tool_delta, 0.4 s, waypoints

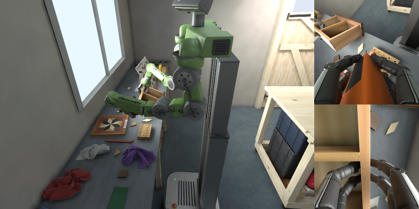R -174 770 1510, -41 91 3, -91 -41 7, 7, tips 18 -11 145, 18 11 146, -18 11 146, -18 -12 145. L -184 693 1074, 38 73 56, 49 36 -80, 15, tips 20 15 144, 18 -17 145, -18 -19 145, -18 18 145. Base. Camera 1729, -2 51 86, 100 5 0

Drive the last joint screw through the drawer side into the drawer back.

R500500498500500500493t500535475i500452460m500451459r500547461 L485494523530528470485t498470481i498545467m498547466r500453466 B500500500
